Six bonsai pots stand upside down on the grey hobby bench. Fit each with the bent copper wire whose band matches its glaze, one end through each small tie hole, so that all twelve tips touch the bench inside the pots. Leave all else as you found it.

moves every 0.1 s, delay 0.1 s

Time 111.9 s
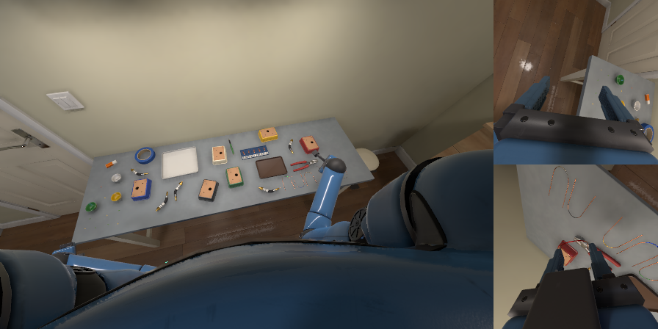C560 R608698367526582552450557435050e557651266 L338685254443582509472471592094e449651237 E489560

B530495500
B534494500
B537495500
B538495500
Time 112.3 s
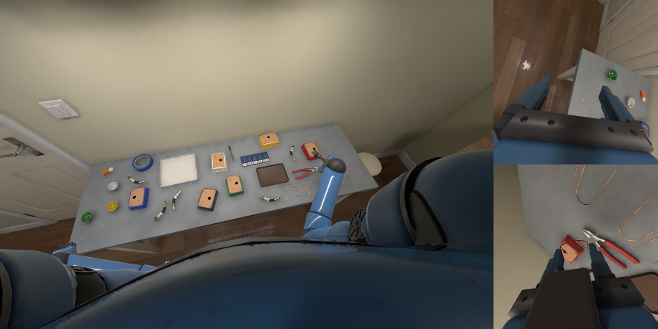C560 R608699366526582551450557435050e557651264 L338685253443582509472471592094e449651236 E489560

B537494500
B536494500
B533495499
B529496499
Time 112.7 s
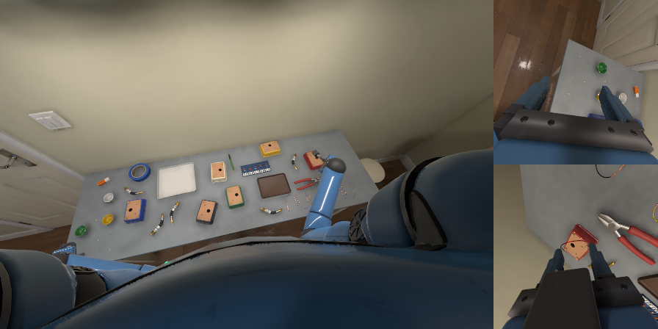C560 R608699366526582551450557435050e557651264 L338685253443582508472471592094e449651236 E489560

B524496500
B517497500
B510498500
hold
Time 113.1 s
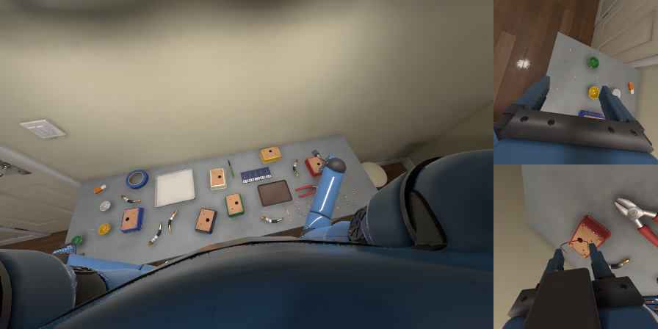C560 R608699365526582551450557435050e557651263 L338685253443582508472471592094e449651235 E489560

hold
hold
hold
hold
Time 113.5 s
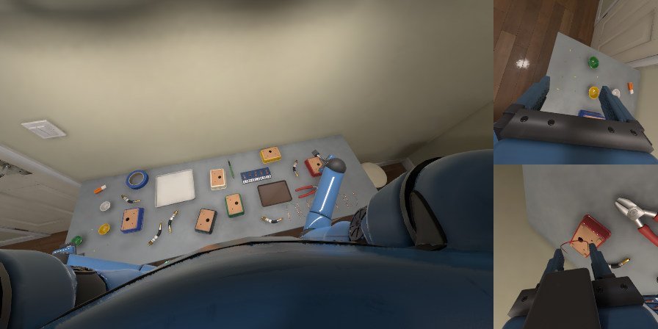C560 R608698366526582551450557435050e557651265 L338685253443582509472471592094e449651237 E489560

hold
hold
hold
hold
